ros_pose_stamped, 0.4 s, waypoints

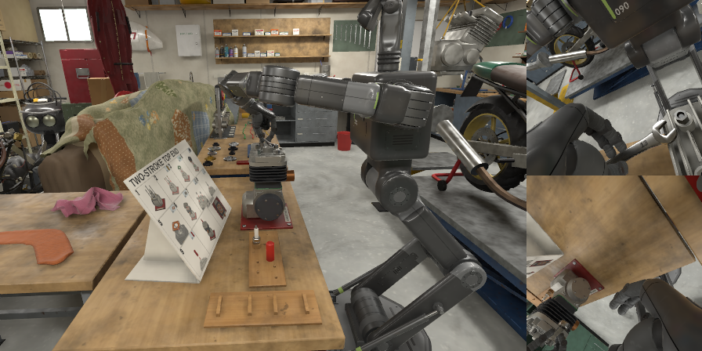R 411 -304 264, -26 97 0, 2 1 -100, 66, tips 15 6 124, 24 87 125, 6 88 126, -10 40 66, -21 39 59. L 388 -91 251, -3 -1 -100, 92 38 -3, 9, tips 15 -34 125, 24 -57 126, 6 -58 125, -10 -43 56, -22 -42 51. Base. Camera 364 1035 499, 3 -94 -33, -100 -3 -2
right_pose: {position: {x: 0.4115, y: -0.3043, z: 0.2638}, orientation: {x: -0.700, y: -0.100, z: 0.086, w: 0.702}}
right_gripper: {position: 0.0662}
right_thumb: {thumb_x: 0.0152, thumb_y: 0.0061, thumb_z: 0.1245}
right_index: {index_x: 0.0235, index_y: 0.0869, index_z: 0.1253}
right_middle: {middle_x: 0.0062, middle_y: 0.0876, middle_z: 0.1255}
right_ring: {ring_x: -0.0096, ring_y: 0.0404, ring_z: 0.0657}
right_little: {little_x: -0.0211, little_y: 0.0388, little_z: 0.0591}
left_pose: {position: {x: 0.3881, y: -0.0906, z: 0.2506}, orientation: {x: -0.555, y: -0.832, z: 0.013, w: 0.009}}
left_gripper: {position: 0.0085}
left_thumb: {thumb_x: 0.0148, thumb_y: -0.0336, thumb_z: 0.1246}
left_index: {index_x: 0.0238, index_y: -0.0565, index_z: 0.1258}
left_middle: {middle_x: 0.0057, middle_y: -0.0578, middle_z: 0.1249}
left_ring: {ring_x: -0.0100, ring_y: -0.0430, ring_z: 0.0560}
left_little: {little_x: -0.0221, little_y: -0.0417, little_z: 0.0507}
base: {forward: 0.0000, left: 0.0000, turn_left: 0.000}

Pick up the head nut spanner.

right_pose: {position: {x: 0.4114, y: -0.3042, z: 0.2639}, orientation: {x: -0.699, y: -0.100, z: 0.086, w: 0.702}}
right_thumb: {thumb_x: 0.0145, thumb_y: 0.0056, thumb_z: 0.1247}
right_middle: {middle_x: 0.0062, middle_y: 0.0879, middle_z: 0.1255}
right_ring: {ring_x: -0.0097, ring_y: 0.0401, ring_z: 0.0649}
right_little: {little_x: -0.0208, little_y: 0.0388, little_z: 0.0591}
left_pose: {position: {x: 0.3785, y: -0.0711, z: 0.2493}, orientation: {x: -0.551, y: -0.834, z: 0.013, w: 0.010}}
left_gripper: {position: 0.0000}
left_thumb: {thumb_x: 0.0177, thumb_y: -0.0498, thumb_z: 0.1195}
left_index: {index_x: 0.0218, index_y: -0.0468, index_z: 0.1220}
left_middle: {middle_x: 0.0060, middle_y: -0.0522, middle_z: 0.1228}
left_ring: {ring_x: -0.0101, ring_y: -0.0432, ring_z: 0.0560}
left_little: {little_x: -0.0218, little_y: -0.0417, little_z: 0.0506}
base: {forward: 0.0000, left: 0.0001, turn_left: 0.000}
